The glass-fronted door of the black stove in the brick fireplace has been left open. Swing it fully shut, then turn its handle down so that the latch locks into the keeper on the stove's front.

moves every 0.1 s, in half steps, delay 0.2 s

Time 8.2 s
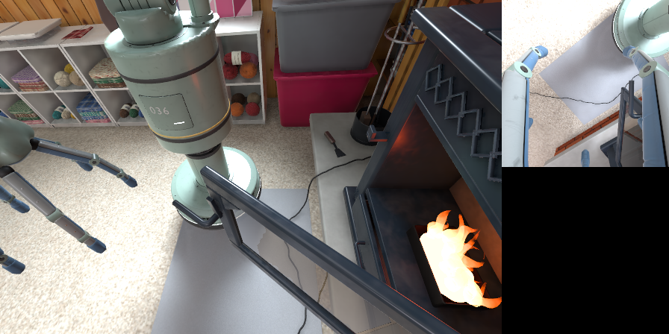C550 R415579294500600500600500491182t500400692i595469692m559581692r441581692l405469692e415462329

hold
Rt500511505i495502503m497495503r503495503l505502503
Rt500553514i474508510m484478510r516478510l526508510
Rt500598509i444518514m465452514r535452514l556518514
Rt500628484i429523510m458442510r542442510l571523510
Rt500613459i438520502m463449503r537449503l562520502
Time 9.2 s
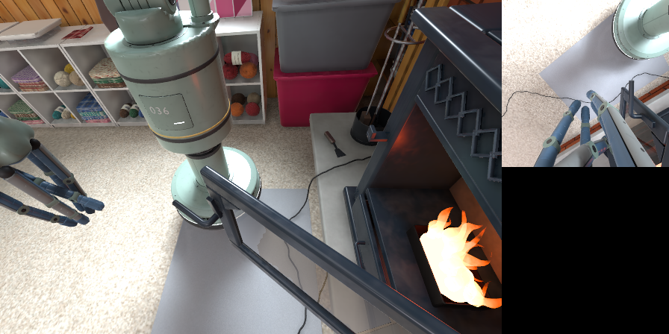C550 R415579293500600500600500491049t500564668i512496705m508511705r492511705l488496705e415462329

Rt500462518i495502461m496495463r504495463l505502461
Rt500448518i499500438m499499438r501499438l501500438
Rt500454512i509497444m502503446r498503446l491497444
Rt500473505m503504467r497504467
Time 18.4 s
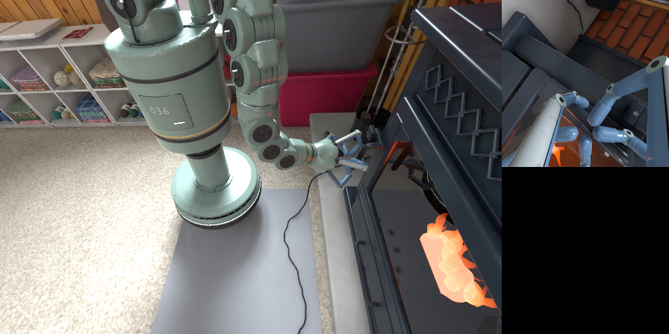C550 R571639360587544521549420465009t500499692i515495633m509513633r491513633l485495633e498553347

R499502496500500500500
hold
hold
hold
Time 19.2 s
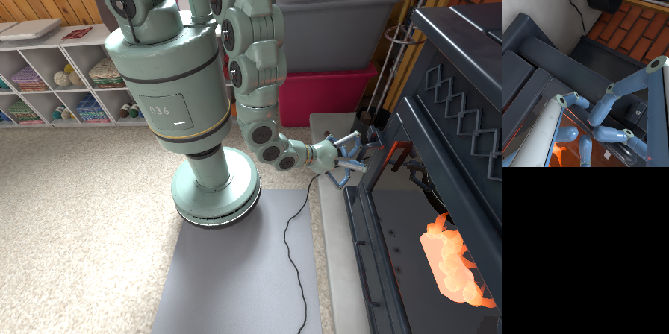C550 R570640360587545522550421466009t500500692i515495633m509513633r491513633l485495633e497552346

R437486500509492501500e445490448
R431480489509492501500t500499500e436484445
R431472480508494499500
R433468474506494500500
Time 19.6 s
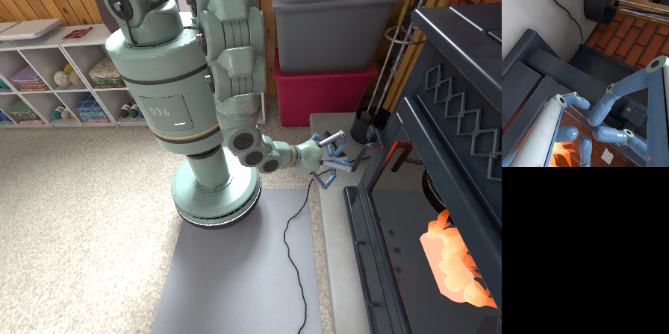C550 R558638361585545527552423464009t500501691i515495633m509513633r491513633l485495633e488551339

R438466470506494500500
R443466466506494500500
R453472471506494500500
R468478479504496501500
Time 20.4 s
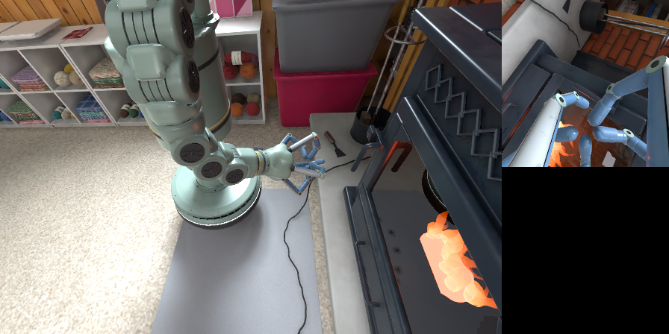C550 R538627352584543533554425462009t500500691i515495633m509513633r491513633l485495633e463541324

Rt500499501i500500501m500500501r500500501l500500501
Rt500486505i504499516m503504516r497504516l496499516
Rt500454510i525492545m516522545r484522545l475492545
Rt500428505i559481555m536550555r464550555l441481555
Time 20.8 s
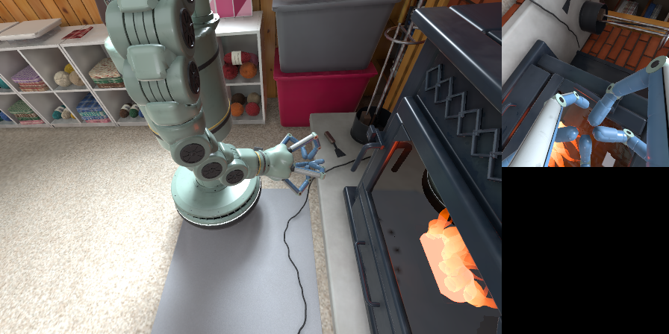C550 R538627351584543534554425462010t500499692i515495634m509513634r491513634l485495634e463541324

Rt500429498i572477538m544561538r456561538l428477538
Rt500451493
Rt500472493i523492500m514520500r486520500l477492500
Rt500487495
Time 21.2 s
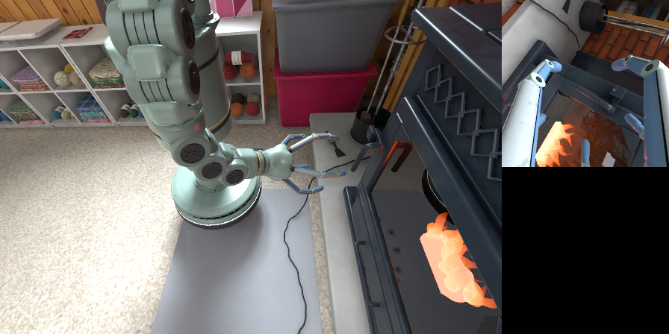C550 R538627352584543534554425462158t500419697i583473693m551571692r449571692l417473693e464541324

hold
hold
hold
hold
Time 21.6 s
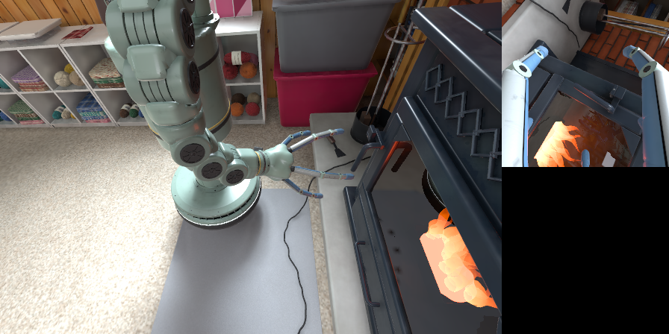C550 R538627351584543534554425462182t500400692i595469692m559581691r441581691l405469692e463541324

hold
hold
hold
hold
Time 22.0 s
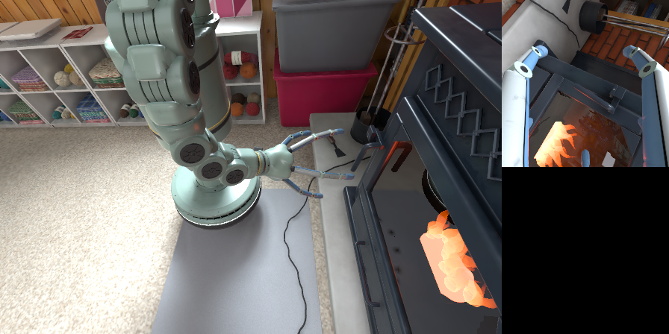C550 R538627351584543534554425462182t500400692i595469692m559581691r441581691l405469692e463541324

hold
hold
hold
hold
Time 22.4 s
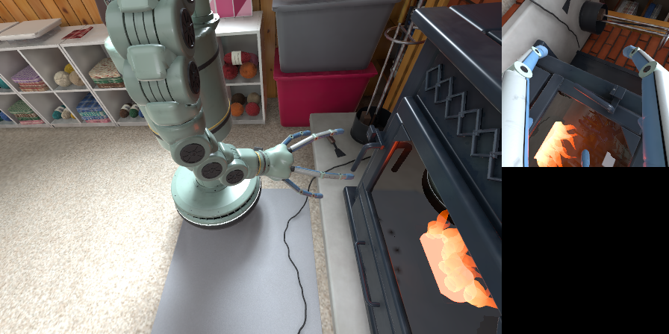C550 R538627351584543534554425462182t500400692i595469692m559581691r441581691l405469692e463541324

hold
hold
hold
hold
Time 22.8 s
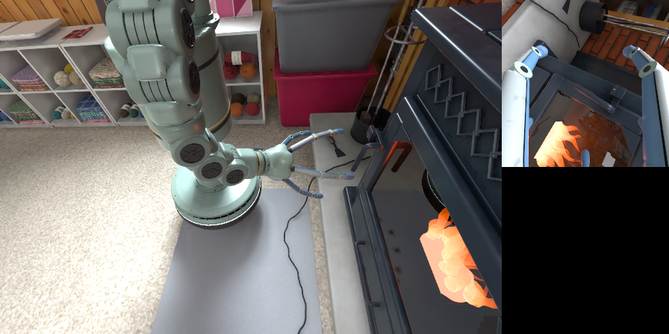C550 R538627351584543534554425462182t500400692i595469692m559581691r441581691l405469692e463541324

done
